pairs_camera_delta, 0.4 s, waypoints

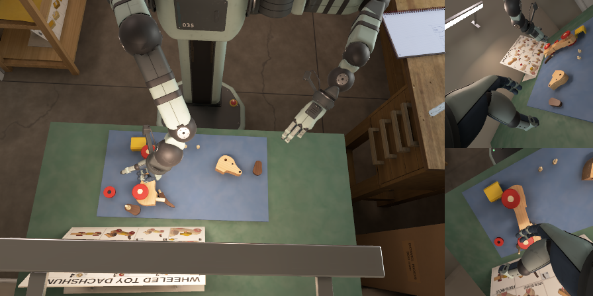R -260 75 923, -91 31 28, 35 21 91, 62, tips 13 2 105, 20 77 106, 6 76 105, -8 34 55. L 210 -50 960, -29 54 79, 58 -56 59, 62, tips 13 -2 105, 20 -77 105, 5 -76 105, -8 -34 55. Base. Camera 1065, 6 -32 -95

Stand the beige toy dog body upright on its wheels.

R: position x=-1 y=+0 z=+0 rotation rx=+0.0 ry=+0.1 rz=+0.0 grip=+1 thumb thumb_x=+0 thumb_y=+0 thumb_z=+0 index index_x=+0 index_y=+0 index_z=+0 middle middle_x=+0 middle_y=+0 middle_z=+0 ring ring_x=+0 ring_y=+0 ring_z=+0 | L: position x=-1 y=+0 z=+0 rotation rx=+0.0 ry=+0.1 rz=+0.0 grip=+1 thumb thumb_x=+0 thumb_y=+0 thumb_z=+0 index index_x=+0 index_y=+0 index_z=+0 middle middle_x=+0 middle_y=+0 middle_z=+0 ring ring_x=+0 ring_y=+0 ring_z=-1 | base forward=-16 left=+72 turn_left=-0.1
